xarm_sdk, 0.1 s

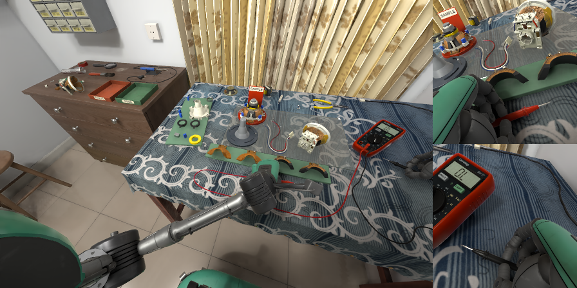R 618 -430 -5, 15 30 -94, 89 -45 0, 0, tips 18 36 105, 19 54 107, 6 44 63, -10 41 57, -22 41 51. L 469 -47 -3, 17 -32 -93, -98 -16 -12, 0, tips 18 -36 105, 19 -55 107, 6 -43 70, -10 -40 62, -21 -40 56. Base. Head 18 36. Camera 172 27 470, 63 25 -73, 30 -95 -6
right.set_servo_cartesian([618.5, -429.8, -5.0, -179.9, -19.8, 63.0])
right.set_gripper_position(0)
right.move_thumb(18.2, 36.2, 105.1)
right.move_index(19.5, 54.4, 107.0)
right.move_middle(6.3, 44.3, 63.3)
right.move_ring(-9.7, 41.2, 56.7)
right.move_little(-21.7, 41.2, 51.4)
left.set_servo_cartesian([469.3, -46.6, -3.4, -172.4, -19.8, -83.4])
left.set_gripper_position(0)
left.move_thumb(18.2, -36.1, 105.1)
left.move_index(18.8, -55.1, 107.1)
left.move_middle(6.3, -43.5, 70.3)
left.move_ring(-9.5, -40.1, 62.3)
left.move_little(-20.8, -39.6, 56.4)
base.move(0.0, 0.0, 0.0)
head.move(18.0, 35.9)

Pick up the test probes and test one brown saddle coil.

right.set_servo_cartesian([618.6, -429.9, -3.5, -179.8, -19.8, 63.0])
right.set_gripper_position(3)
right.move_thumb(18.8, 44.1, 101.3)
right.move_index(20.8, 46.7, 103.1)
right.move_middle(6.3, 44.5, 63.2)
right.move_ring(-10.6, 41.9, 56.2)
right.move_little(-21.5, 41.7, 51.1)
left.set_servo_cartesian([469.2, -46.5, -5.2, -172.6, -19.6, -83.4])
left.move_thumb(18.2, -43.9, 101.0)
left.move_index(20.4, -47.9, 103.2)
left.move_middle(6.3, -43.5, 67.3)
left.move_ring(-9.5, -40.1, 59.3)
left.move_little(-20.8, -39.6, 54.4)
base.move(-0.1, 0.1, 0.0)
